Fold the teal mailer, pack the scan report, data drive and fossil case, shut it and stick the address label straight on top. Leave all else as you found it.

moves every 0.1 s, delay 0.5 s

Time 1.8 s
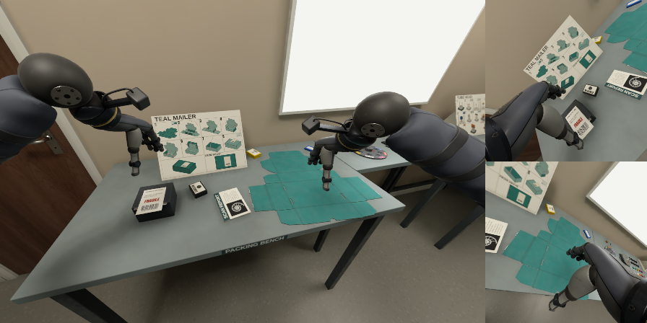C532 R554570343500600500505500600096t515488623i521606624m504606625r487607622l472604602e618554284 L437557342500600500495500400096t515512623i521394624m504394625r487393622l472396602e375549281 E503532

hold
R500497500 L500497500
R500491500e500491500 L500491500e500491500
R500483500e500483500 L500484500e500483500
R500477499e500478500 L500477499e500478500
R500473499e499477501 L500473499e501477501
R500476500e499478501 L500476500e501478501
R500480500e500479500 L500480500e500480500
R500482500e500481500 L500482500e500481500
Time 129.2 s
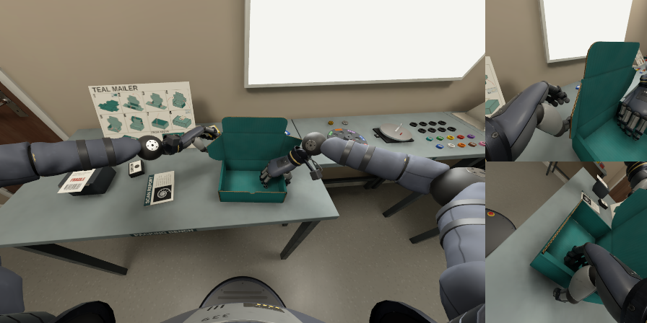C547 R533636341507600501400507498062t515508624i521585625m504585625r488586621l473588609e612571293 L476604362571570507475534409030t514468622i521426625m504421625r488417622l473417611e380550289 E500548

Ri499505501m499504501 L513505500491498498500t505496501i500505500m500505500r500505500l500505500
Ri499506501m499505502 L514505500491498498500t506495501i500505500r500505500
Ri499508501 L513504502492498498500t505495500
Rt500501501i499509501m499506502 L511503502493497497500t505492500i500505500m500505500r500505500l500505500
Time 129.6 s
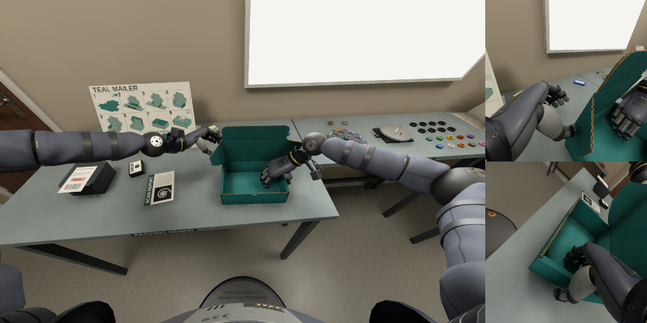C547 R533636341507600501400507497059t515508624i522580625m505583625r488586621l473588609e612571294 L480604361573569499479520404055t511490623i521420625m504421625r488419622l473418609e384544293 E500548

Ri499510500 L510502503494497497500t505489500r500505500
Ri499511500m499506501 L510502503496498498500t505501501i500505500m500505500r500505500l500505500
Ri499512500 L510502504497498498500t506499501i500501500m500499500r500505500l500504500
Ri499512500m499506501 L509501505498497498500t505496500i500501500m500499500r500503500
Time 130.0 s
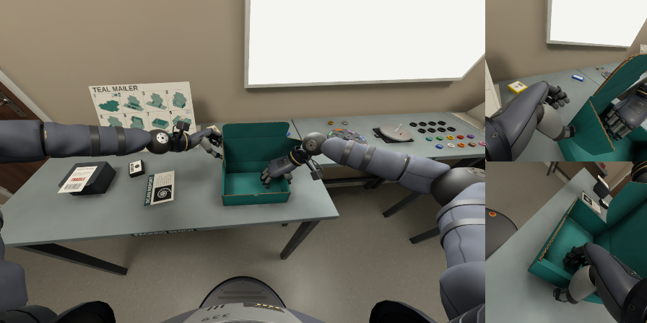C547 R533636341507600501400507497059t515508624i522580625m504584625r488586621l473588609e612571294 L483605360575566492482508402046t510486624i521426625m504425625r488425622l473423609e388541296 E500548

Ri499513499m499506501 L507501505498497498500l500502500
Rt500500499 L505500506498497497500t504492499i500503499m500503499r500502500l500503500
Ri499513499 L505500506499497497500t504493500i500504500m500503500r500503500l500504500
Ri499514500 L505500506499498498500i500503500m500503500r500503500
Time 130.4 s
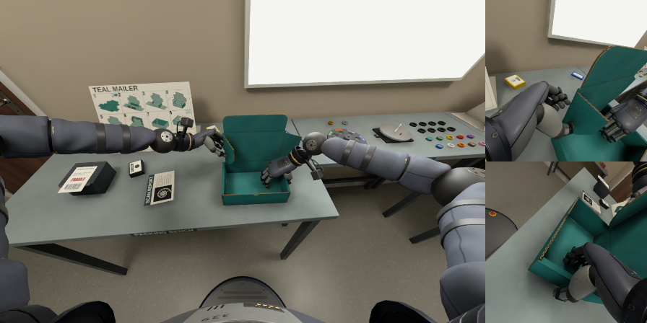C547 R534636341507600501400507497060t515508625i521581626m504585625r488586621l473588609e612571294 L486605361577563490485502401038t511483624i521431625m504430625r488431622l473429609e390540298 E500548

L504500508499498498500t503495500i500502500m500502500r500503500l500503500
Ri499515500m500505502 L504500510499497497500t503494499i500503499m500503500r500503500l500503500
Ri499515499 L503500510499497497500i500503499m500503500r500503500l500503500
Rm500503501 L503500509499498498500t503493499i500503500m500503500e505500504
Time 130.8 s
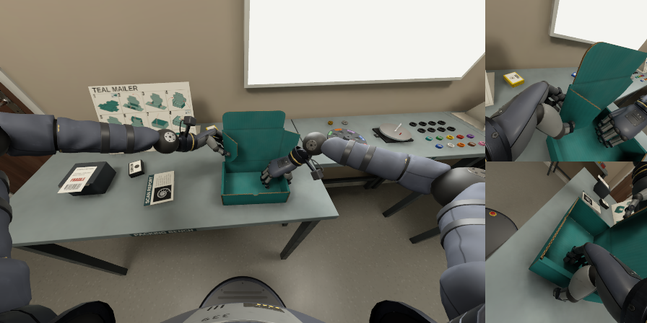C547 R534636341507600501400507497061t515509624i521582625m504586625r488586621l473588609e612571294 L487605362580560492489500401030t512477624i521433625m504431625r488434622l473432609e391540299 E500548

L502501507499499498500t502493499i500503500m500502500r500502500e504499503
Lt502493499i500503500m500502500r500502500l500501500e501500501
Rm500502501 Lt502492498i500504499m500503499r500502500l500502500
Ri501505499 Lt502491498i500504499m500503499r500502500l500503500
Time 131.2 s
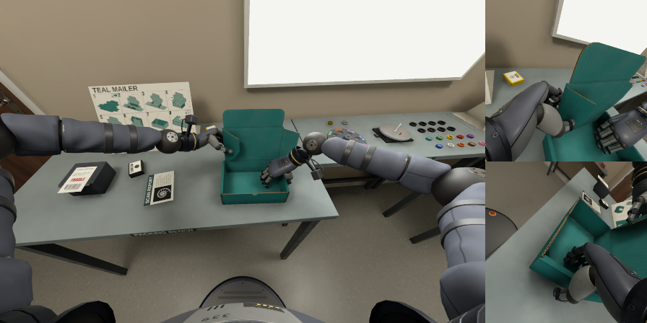C547 R534636341507600501400507497064t515508624i520587626m503588625r488586621l473588609e612571294 L489605364582557493493499400024t513474623i521436624m504434625r488438622l472436609e392541300 E500548

Ri501503500 Lt503490498i500504499m500503499r500502500
Ri501501500 Lt502490498i500504499
Ri501500500m500502502 Lt502490498i500505499m500503500r500502500l500502500
Ri501499500 Lt502490497i500506499m500503500r500502500
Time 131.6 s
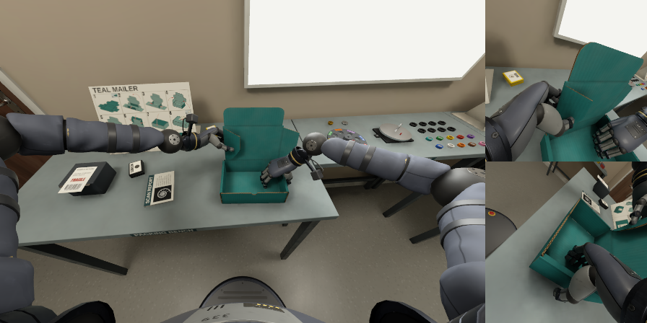C547 R533636341507600501400507498066t515508624i520592625m504587625r488586621l473588609e612571293 L489605365583556493493498400017t513470623i521440624m504437625r488440622l472438609e393542300 E500548

Ri501498500 Lt501490497i500507498m500503500r500502500l500502500
Ri501497501 Lt501489497i499507498m500504500r500503500l500502500
Ri501496501 Lt501488496i499508497m500503499l500503500
Ri502495501 Lt501486495i499509497m501503499r500503500
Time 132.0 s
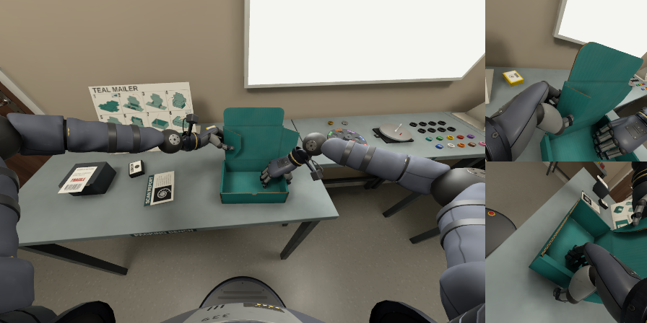C547 R533636341507600501400507498066t515509624i520592625m504586625r488586621l473588609e612571293 L489605365583556493493498400009t515465623i521443624m504440624r488442622l472441609e393542300 E500548

Ri502494501m500503502 Lt502485494i500511496m501503499l500502500
Ri502493501m500504502 Lt502483494m500503499
Ri501493501 L500501502t502482493i500512496m500504499r500501500l500501500
Ri501492501 Lt501481492i499513495r500501500l500501500
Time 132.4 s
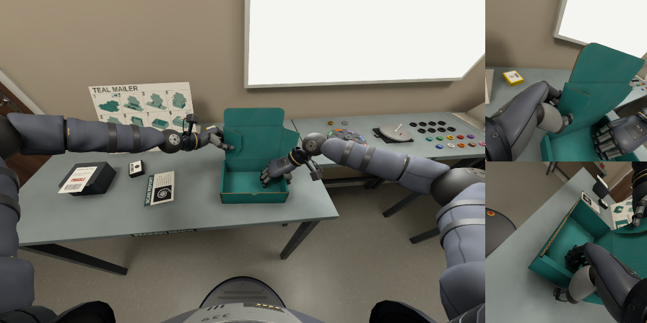C547 R533636341507600501400507498065t515509624i520591625m504585625r488586621l473588609e612571293 L489605365583556494494498400004t515463623i520444624m504445624r488446622l472443609e393542300 E500548

Ri501491501m499505502 L500501503t501490497i499507498m500502500
Ri501490501 L501501505t500501500i500500499m500499500r500499500l500499500
Rm499506502 L501501507t500501500i500498500m500498500r500498500l500498500
Ri501489500 L501501507t500502500i500497500m500496500r500496500l500496500
Rm499507501 L501501504500500501500t500498499i499500500m500500499r500499500l500499500
Ri501488500 L500502501501501502500t500498499i500499500m500499500r500499500l500499500
